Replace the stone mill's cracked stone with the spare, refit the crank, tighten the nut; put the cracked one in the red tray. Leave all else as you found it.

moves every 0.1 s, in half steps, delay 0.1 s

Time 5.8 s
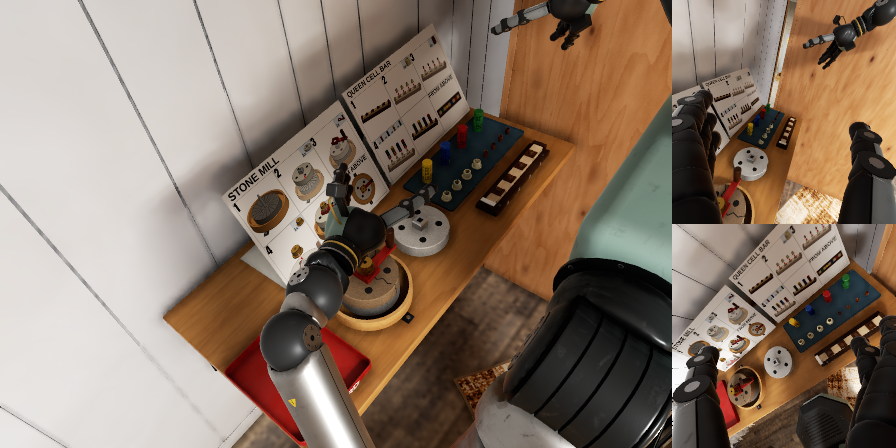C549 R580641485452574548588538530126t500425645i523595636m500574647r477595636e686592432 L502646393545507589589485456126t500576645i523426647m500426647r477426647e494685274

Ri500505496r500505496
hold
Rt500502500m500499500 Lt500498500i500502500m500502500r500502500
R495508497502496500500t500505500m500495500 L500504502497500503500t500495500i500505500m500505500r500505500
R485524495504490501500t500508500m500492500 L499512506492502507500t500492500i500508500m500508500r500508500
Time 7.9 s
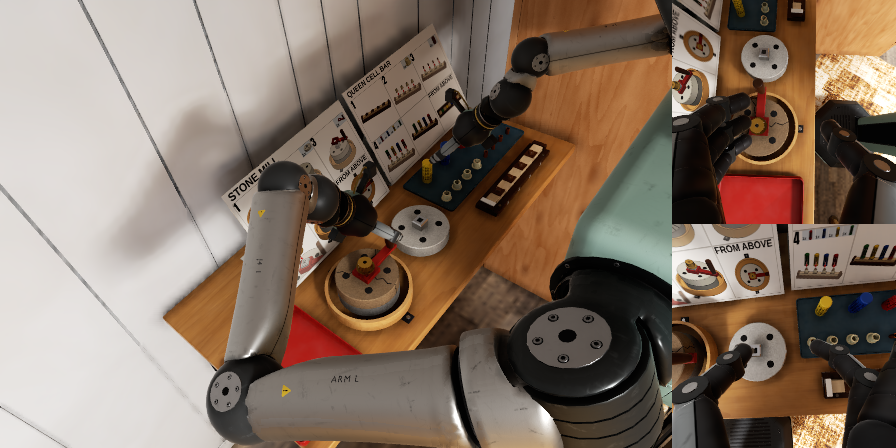C549 R538703474455581538566501575055t500460645i523602629m500533646r477602629e645636462 L496689409537583542572503431069t500546645i523460647m500460647r477460647e458639307

Rt500502499i500500499m500499500r500500499 L485558519478514526500t500499500i500499500m500499500r500499500e511440589
Ri500501499m500500501r500501499 L485560523478514526500t500498500i500499500m500499500r500499500e522446593
Rt500502500m500507501 L484562525477512528500e535450602
L484562527477510528500e548458607
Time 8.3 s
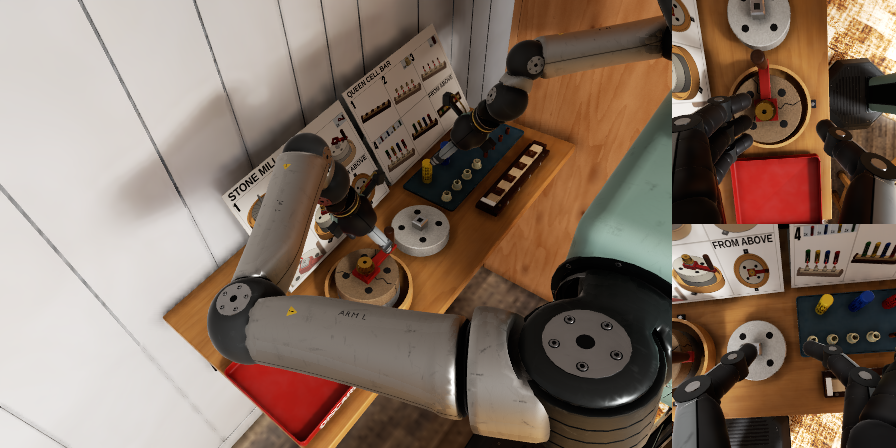C549 R538703473456582538566500575046t500464645i523601630m500528646r477601630e643637462 L493702413523595522564502423064t500542645i523460647m500460647r477460647e461626326

Rm500503500 L484560527478510526500e559478603
L486552526480508524500e565490592
L492540519485504519500e558496572
L493524511491506512500e543494546
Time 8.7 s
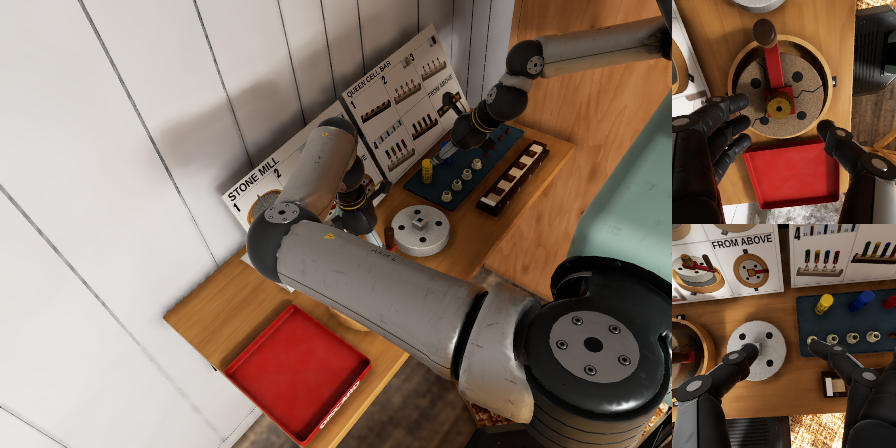C549 R538704474456582538566500575049t500465645i523603629m500532646r477603629e643637462 L488716419506600504558500418065t500542645i523459647m500459647r477459647e472620347

L498512502497522505500e524494530
L500502498500544502500e513490513
L501498496502572500500
L500498498502594500500
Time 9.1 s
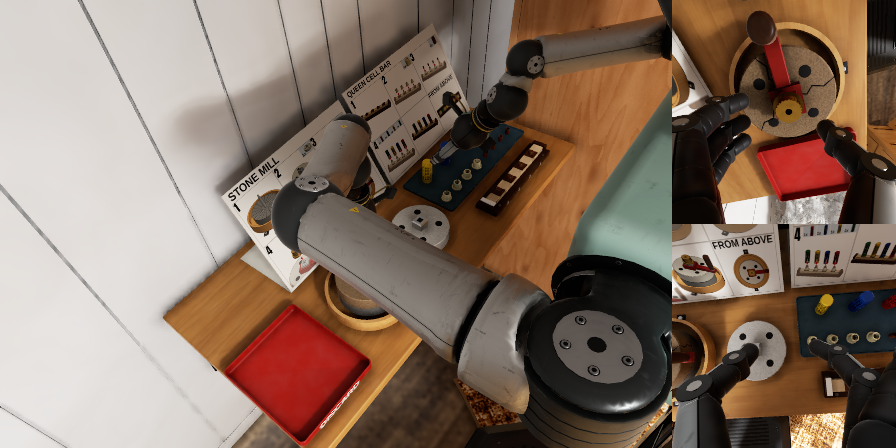C549 R538703474456582538566500575049t500466645i523603629m500532647r477603629e643637462 L487720421500600500542500409065t500542645i523459647m500459647r477459647e478618354

L500498498500604500500
L502498498500606500500
L503498497502608500500
L501498496502608500500
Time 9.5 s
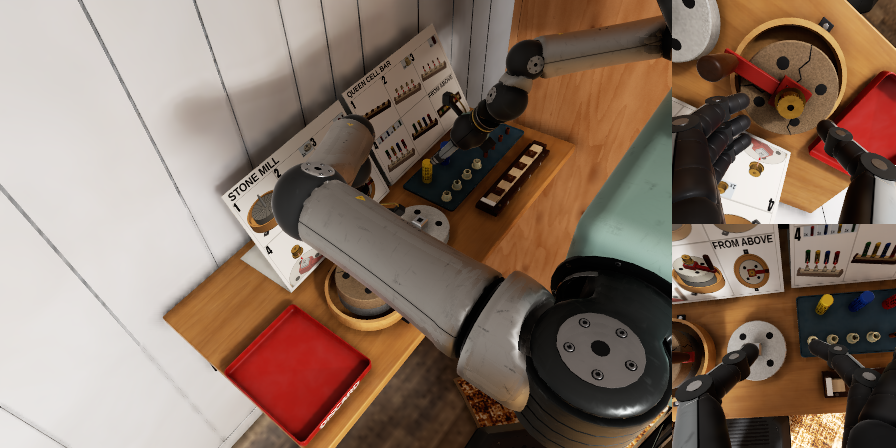C549 R538703474456582538566500575049t500466645i523603629m500532647r477603629e643637462 L487720421500600500468500405065t500542645i523459647m500459647r477459647e479614356

L499498496500606500500e519468516
L501498496500608500500
L500496498502608500500e510482508
L501498496502606500500e505504503
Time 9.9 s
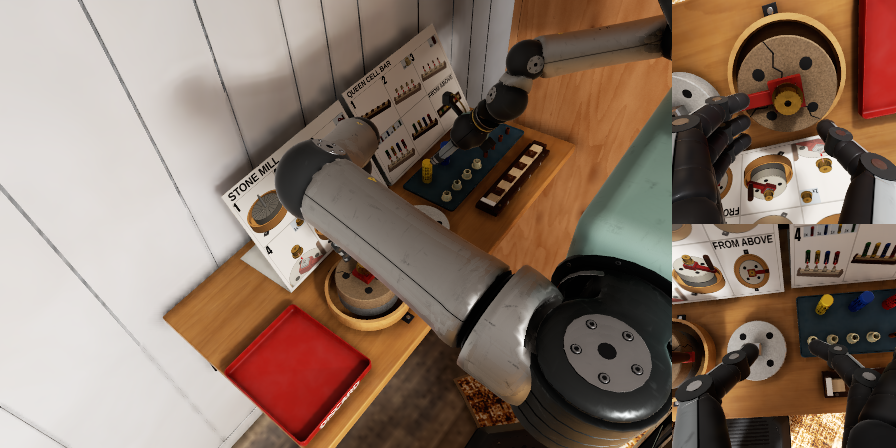C549 R538703474456582538566500575049t500466645i523603629m500532647r477603629e643636462 L487720421500600500409500459065t500542645i523459647m500459647r477459647e482607358

L499498496500606500500e502504502
L499498496500608500500e505500505
L498498498500608500500e505502505
L503500497500608500500e502510502
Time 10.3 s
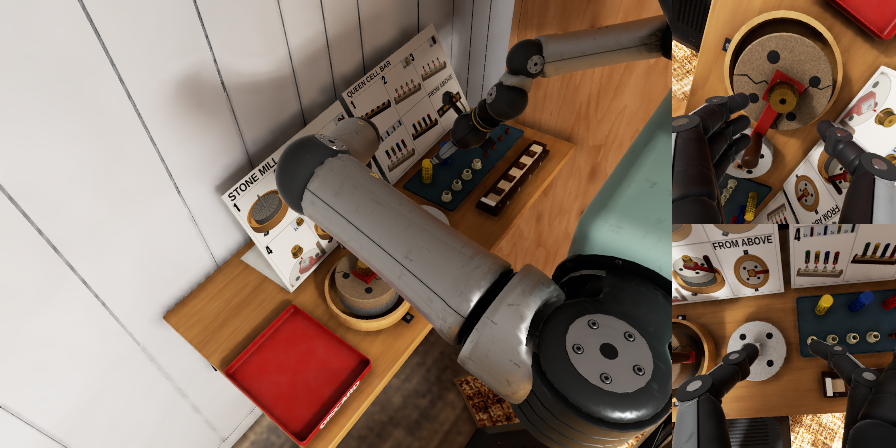C549 R538703474456582538566500575049t500466645i523603629m500532647r477603629e643636462 L487719421500600500408500538065t500542645i523459647m500459647r477459647e482606358

L503498497502606500500e500510500
L501498496502606500500e503504503
L501498496500608500500e505500505
L499498496500606500500e505502505
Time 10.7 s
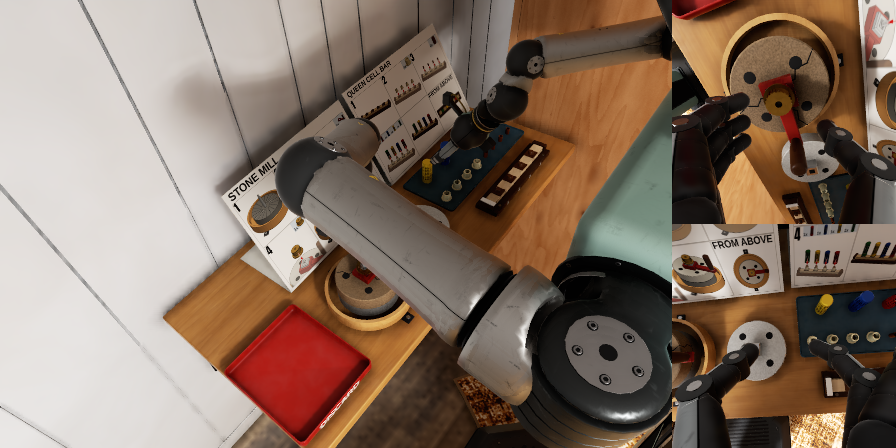C549 R538703474456582538566500575049t500466645i523603629m500532647r477603629e643637462 L487720421500600500465500594065t500542645i523459647m500459647r477459647e482606357

L501498496500608500500e502502502
L501498496502608500500e503500503
L500498498502608500500e503506503
L498498498500608500500e502502502
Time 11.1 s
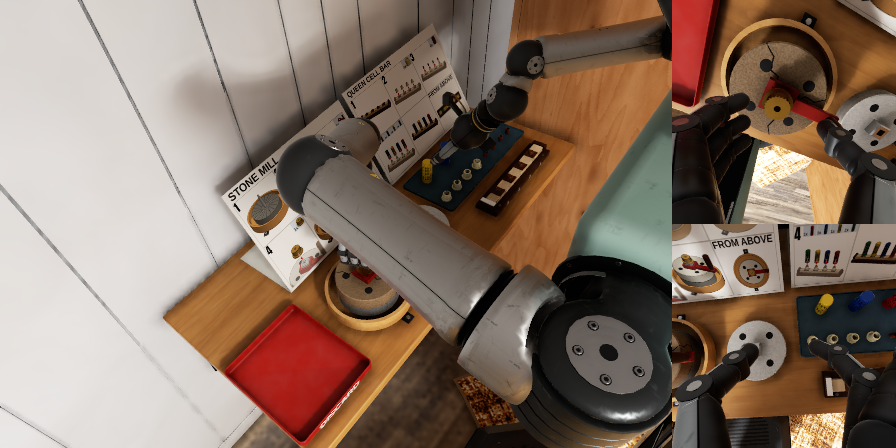C549 R538704474456582538566500575049t500466645i523603629m500532647r477603629e643637462 L488720421500600500544500590065t500542645i523459647m500459647r477459647e482606358

L501498496500606500500e505502505
L501498496500604500500
L501500496500588500500
L500498498502564500500
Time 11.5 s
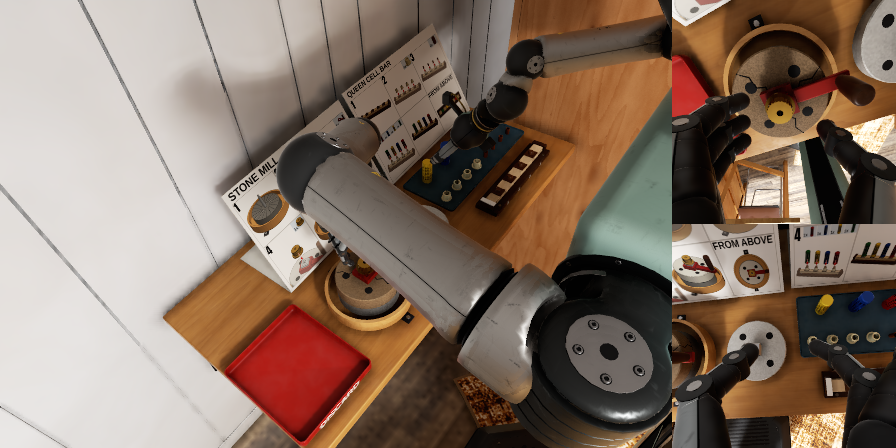C549 R538703474456582538566500575049t500466645i523603629m500532647r477603629e643636462 L487720421500600500595500530066t500542645i523459647m500459647r477459647e483605358

L500496498502534500500
hold
L499498496500502500500
hold
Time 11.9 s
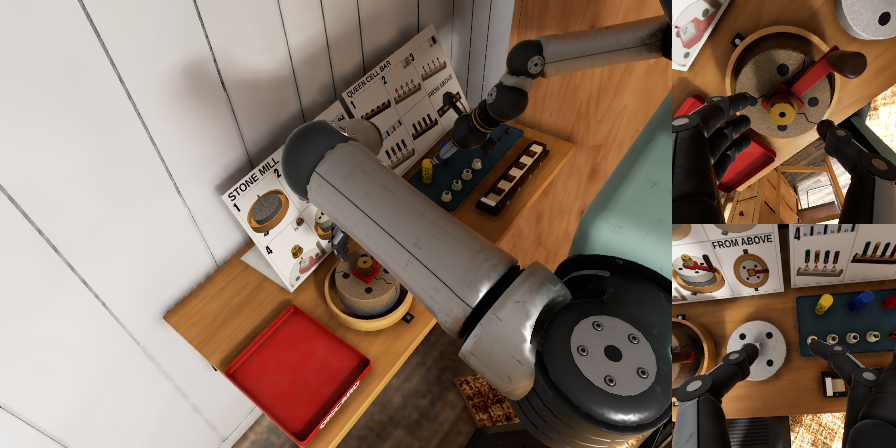C549 R538703474456582538566500575049t500466645i523603629m500532647r477603629e643636462 L487720421500600500600500500065t500542645i523459647m500459647r477459647e484602359

hold
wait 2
L503498495
R501496494
hold
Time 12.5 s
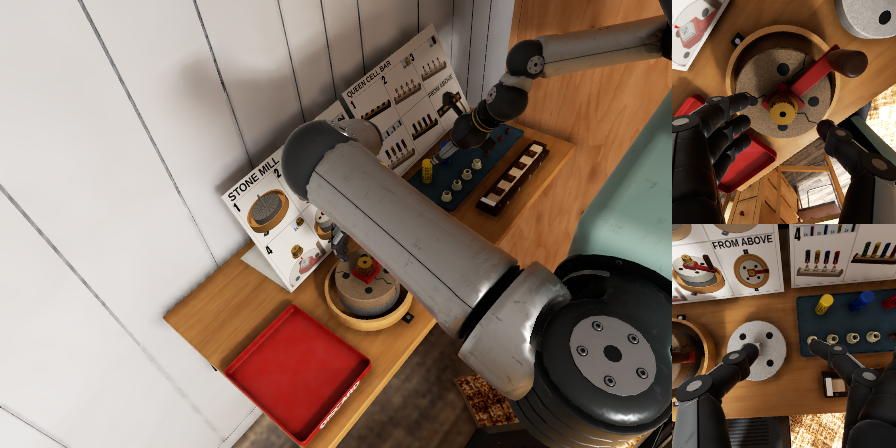C549 R538703474456582538566500575049t500466645i523603629m500532647r477603629e643636462 L488720421500600500600500499065t500542645i523459647m500459647r477459647e484602359

L499496496
hold
hold
L501510494500502500500t500497500i500503500m500503500r500503500
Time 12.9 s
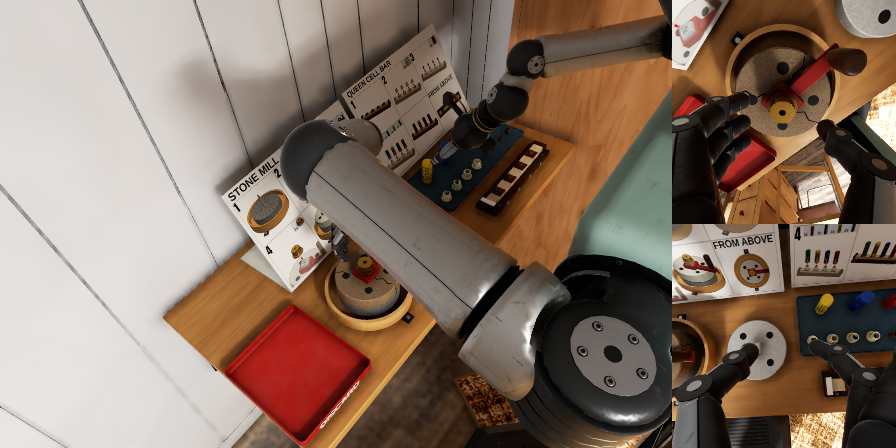C549 R538703473456582538566500575049t500466645i523603629m500532647r477603629e643636462 L487719421500600500600500499065t500542645i523459647m500459647r477459647e484602359

L500524492500504500500t500495500i500505500m500505500r500505500
L500538490500506500500
L501544488500506500500t500495500i500505500m500505500r500505500
L500538490500504500500t500495500i500505500m500505500r500505500
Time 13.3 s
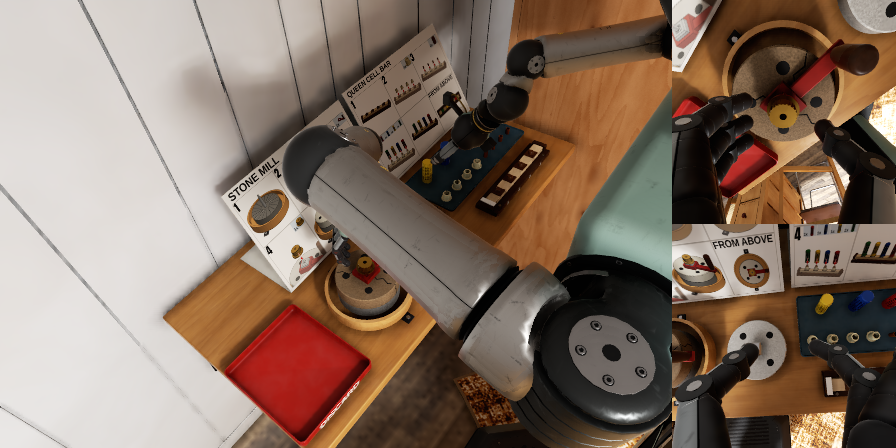C549 R538703473456582538566500575049t500466645i523603629m500532647r477603629e643636462 L487724420500600500600500497059t500539645i523463647m500463647r477463647e484605360

L499526494t500495500i500505500m500505500r500505500
L501512496t500495500i500505500m500505500r500505500
L501504496t500495500i500505500m500505500r500505500
Lt500495500i500505500m500505500r500505500
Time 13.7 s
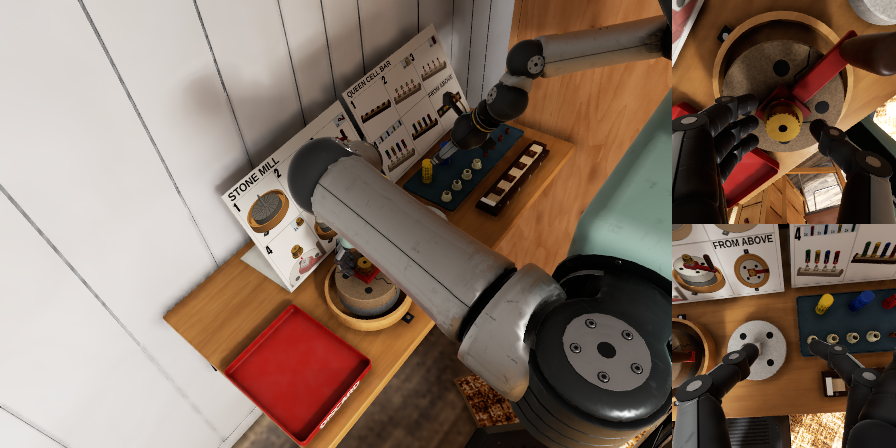C549 R538703473456582538566500575049t500466645i523603629m500532647r477603629e643636462 L487731419500600500600500495049t500534645i523468647m500468647r477468647e485609360

Lt500495500i500505500m500505500r500505500
Lt500494500i500505500m500505500r500505500
L498498498502498500500t500494500i500505500m500505500r500505500
Lt500494500i500505500m500505500r500505500
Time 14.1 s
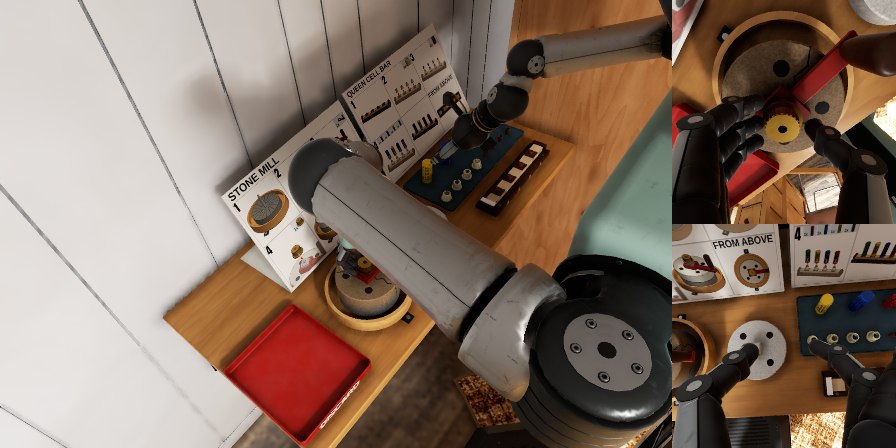C549 R538703473456582538566500575049t500466645i523603629m500532647r477603629e643636462 L487731419500600500600500495038t500529645i523473647m500473647r477473647e485610360

L501498496t500494500i500505500m500505500r500505500
Lt500494500i500505500m500505500r500505500
L501498496500498500500t500499500i500505500m500501500r500505500
L501498496i500505500r500505500
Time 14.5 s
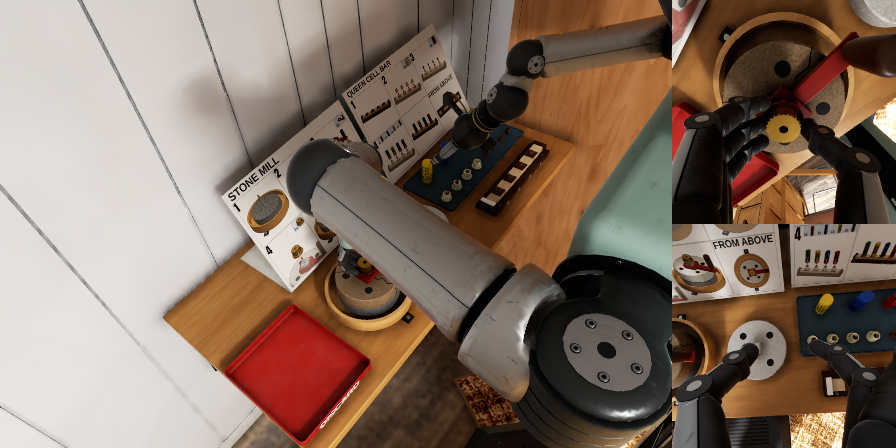C549 R538703473456582538566500575049t500466645i523603629m500532647r477603629e643636462 L487731419500600500600500496029t500524645i523479647m500477647r477479647e484609360

Li500505500m500500499r500505500
Li500505500r500505500
Li500505500r500505500
L501498496500498500500i500505500r500505500
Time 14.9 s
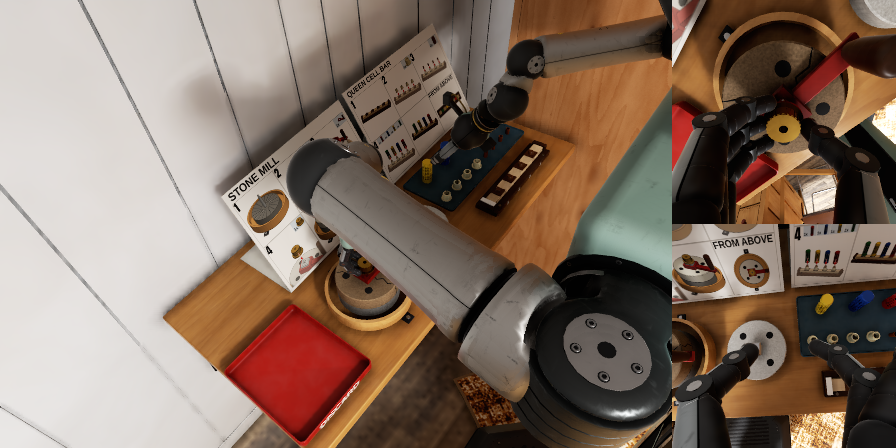C549 R538703473456582538566500575049t500466645i523603629m500532647r477603629e643636462 L487731419500600500600500497030t500524645i523484647m500477647r477484647e484610360

Li500505500r500505500
L500498498500494500500i500505500r500505500
L500498498500490500500i500501500r500505500
L501498496500480498500r500506499
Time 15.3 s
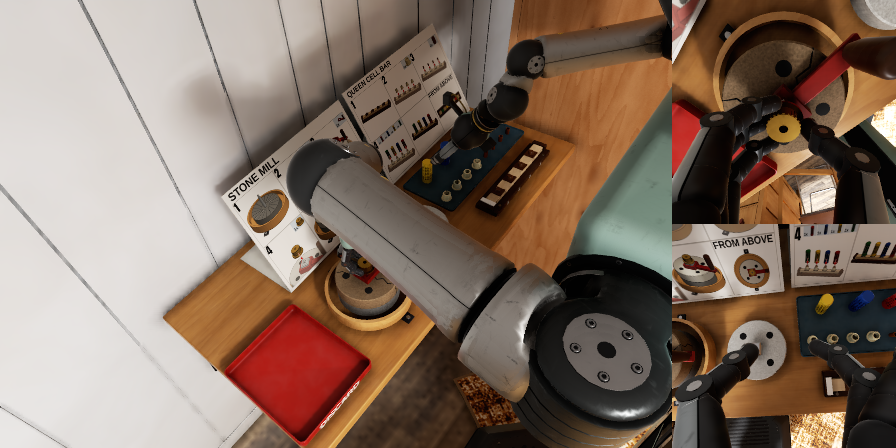C549 R538703473456582538566500575049t500466645i523603629m500532647r477603629e643636462 L487731419500600500600500499030t500524645i523489647m500477646r477490647e484610360

L503498497500464498500t500495499i500503499m500501500r500503499e490526490
L500498498500432500500t500486495i500508497m500506498r500508496
L500498498500404500500t500477491i500513495m500511497r500513494e487544487
L501498496500392500500t500475489i500512494m500513496r500517492
